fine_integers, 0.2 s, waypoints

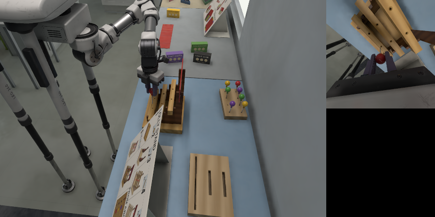R 540 -68 178, 1 1 -100, 90 -43 1, 25. Base. Camera 733 -815 856, -13 69 -71, 98 18 -1
53956,-6753,17842,26588,16718,248,2548,0,0,0

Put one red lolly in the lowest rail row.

53846,-7327,16605,26600,16583,159,34,-2,-6,0
